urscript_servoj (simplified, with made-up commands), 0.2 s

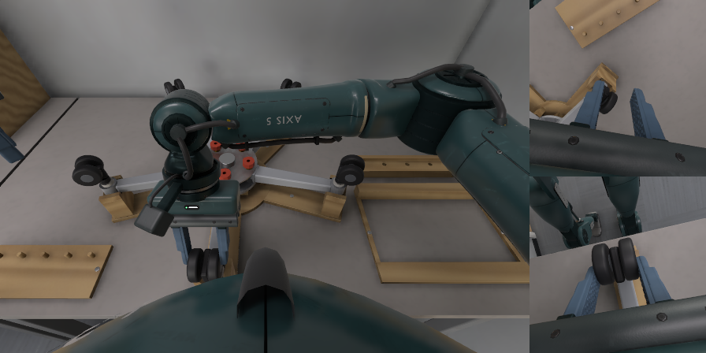R joints 86 0 -90 98 -74 88 -82, 265 91 163, -34 0 -94, 0 100 0, 45. L joints 102 78 -90 102 95 -101 -18, 408 424 251, 0 0 -100, 67 74 0, 33. Torso joints 404. Base. Head 0 49. Camera 106 0 528, 66 0 -75, 0 -100 0
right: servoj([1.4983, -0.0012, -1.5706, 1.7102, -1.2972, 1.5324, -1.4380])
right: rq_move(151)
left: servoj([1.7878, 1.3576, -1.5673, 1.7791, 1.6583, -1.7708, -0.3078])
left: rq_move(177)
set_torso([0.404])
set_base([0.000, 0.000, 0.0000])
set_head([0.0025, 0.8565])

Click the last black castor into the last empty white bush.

right: servoj([1.5021, -0.0004, -1.5656, 1.7157, -1.2949, 1.5348, -1.4327])
right: rq_move(176)
left: servoj([1.7909, 1.3569, -1.5654, 1.7788, 1.6599, -1.7749, -0.3071])
set_base([0.000, 0.000, -0.0001])
